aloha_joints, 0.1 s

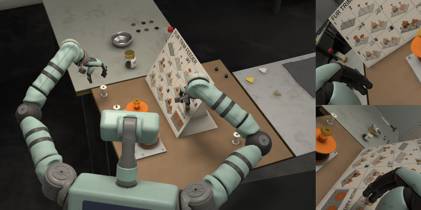R joints 109 66 -44 105 113 -107 74, 614 -130 168, 0 1 -100, 92 40 0, 41, tips 13 12 104, 17 66 106, 3 66 105. L joints 112 69 -53 69 127 -95 17, 710 247 173, -1 0 -100, -75 66 1, 51, tips 13 -9 105, 18 -72 106, 4 -72 105. Torso joints 43. Base. Camera -739 -252 1428, 72 12 -68, 17 -99 0
[1.959, 1.198, -0.917, 1.211, 2.217, -1.664, 0.296, 0.63, 0.013, -0.009, 0.105, 0.018, -0.072, 0.106, 0.004, -0.072, 0.105, 1.895, 1.144, -0.773, 1.833, 1.975, -1.865, 1.289, 0.51, 0.013, 0.012, 0.104, 0.017, 0.066, 0.106, 0.003, 0.066, 0.105, 0.043, 0.000, 0.000, 0.000]

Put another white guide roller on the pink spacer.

[1.931, 1.096, -0.918, 1.053, 2.118, -1.591, 0.205, 0.58, 0.013, -0.012, 0.105, 0.018, -0.070, 0.105, 0.004, -0.070, 0.105, 1.895, 1.144, -0.773, 1.833, 1.976, -1.865, 1.289, 0.51, 0.013, 0.012, 0.104, 0.017, 0.066, 0.106, 0.003, 0.065, 0.105, 0.043, 0.000, 0.000, 0.000]
